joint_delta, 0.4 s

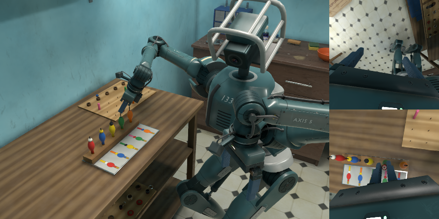R joints 115 60 -105 128 -106 92 97, 437 -276 142, 42 -26 -87, -52 -85 0, 16. L joints 25 126 1 117 133 -98 23, 270 379 281, 0 0 -100, 0 -100 0, 110. Torso joints 245. Base. Camera 611 828 822, -27 -80 -53, -94 33 -2

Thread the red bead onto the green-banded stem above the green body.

R490504495480487487480484 B500500500
